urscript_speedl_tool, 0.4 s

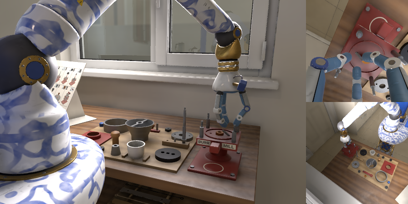R 227 227 719, 6 100 -7, -91 8 40, 24, tips 0 -20 147, 18 10 147, -18 10 146. Camera 352, 0 23 97, 100 0 0

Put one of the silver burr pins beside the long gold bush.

speedl(in_tool([-0.010, 0.029, 0.017, 0.89, 0.35, 0.05]), a=5)
rq_move(241)
set_thumb([0.000, 0.006, -0.001])
set_index([-0.008, -0.003, -0.002])
set_middle([0.008, -0.004, -0.002])
